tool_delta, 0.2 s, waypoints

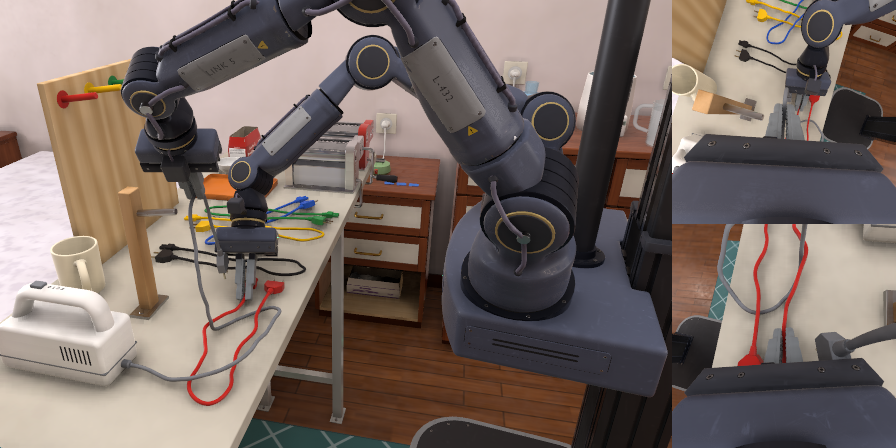R -170 535 828, -2 78 -63, -100 0 3, 5. L -229 319 798, 1 86 51, 100 0 -1, 5. Base. Camera 551, 0 43 90, 100 0 0

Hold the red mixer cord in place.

R500500500500500500495 L500500500500500500495 B500500500
